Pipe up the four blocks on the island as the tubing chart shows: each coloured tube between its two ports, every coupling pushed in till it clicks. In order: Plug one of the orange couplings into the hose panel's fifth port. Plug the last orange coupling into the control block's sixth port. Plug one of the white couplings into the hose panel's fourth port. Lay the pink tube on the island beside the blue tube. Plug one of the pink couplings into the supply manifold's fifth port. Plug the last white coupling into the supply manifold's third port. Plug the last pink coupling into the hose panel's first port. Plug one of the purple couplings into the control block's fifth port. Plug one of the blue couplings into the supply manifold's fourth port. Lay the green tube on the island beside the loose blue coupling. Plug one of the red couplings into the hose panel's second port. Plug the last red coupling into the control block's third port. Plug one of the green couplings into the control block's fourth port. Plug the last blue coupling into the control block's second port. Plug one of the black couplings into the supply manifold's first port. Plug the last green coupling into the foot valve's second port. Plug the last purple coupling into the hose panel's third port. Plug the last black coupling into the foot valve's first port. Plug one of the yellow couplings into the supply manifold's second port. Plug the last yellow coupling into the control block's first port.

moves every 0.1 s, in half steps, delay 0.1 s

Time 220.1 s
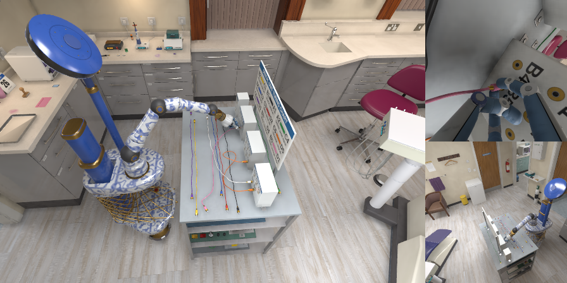C549 R543754502571570508570429507018t500528602i511503645m489502645e423690477

Rt500500499i510505499m490505499
hold
Ri511504499m490504498
Rt500500501i502503502m497503502
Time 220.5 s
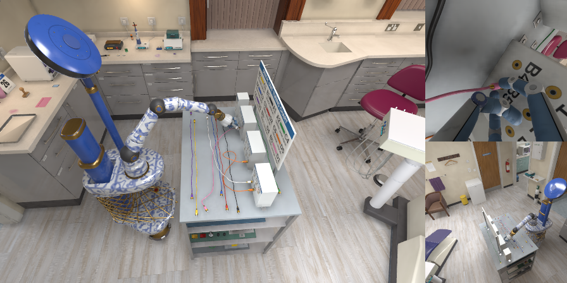C549 R542754502571570508570429507029t500528601i518507644m482506643e422690477

Ri497501502m503502503
Ri495500502m505501503
Ri496500501
Ri497500501m503500501
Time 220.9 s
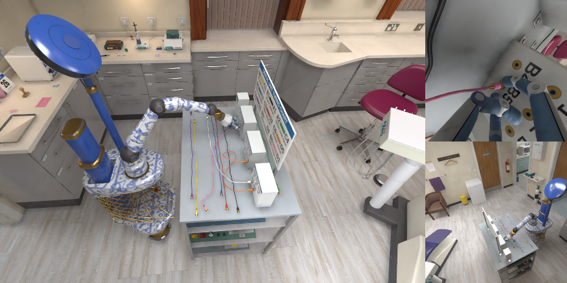C549 R542754502571570508570429507030t500528602i518509646m482509646e422690477

hold
hold
hold
R488482499500496500500
R475468499500490500500
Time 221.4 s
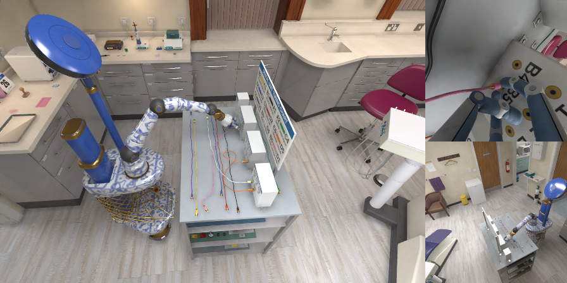C549 R542754502571570508570429507026t500528602i515509647m485509647e422690477

R465468502500480500500
R463476511498470501500
R460484518499464503500
R460490522501462502500
